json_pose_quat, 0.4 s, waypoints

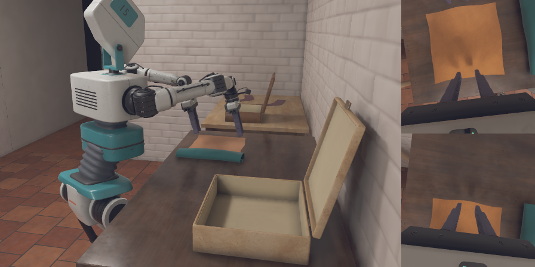R 644 -227 905, 14 -22 -97, -85 -53 0, 40. L 525 -34 903, 14 -22 -97, -85 -53 0, 40. Base. Camera -775 -1338 1416, 69 67 -28, 70 -71 0
{"right": {"position": [0.644, -0.227, 0.905], "rotation": [0.062, 0.867, -0.482, 0.116], "gripper": 0.040}, "left": {"position": [0.525, -0.034, 0.903], "rotation": [0.063, 0.867, -0.481, 0.114], "gripper": 0.040}, "base": [0.000, 0.000, 0.000]}

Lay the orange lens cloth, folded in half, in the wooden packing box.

{"right": {"position": [0.642, -0.230, 0.857], "rotation": [0.062, 0.865, -0.485, 0.115]}, "left": {"position": [0.524, -0.036, 0.856], "rotation": [0.064, 0.866, -0.483, 0.114]}}
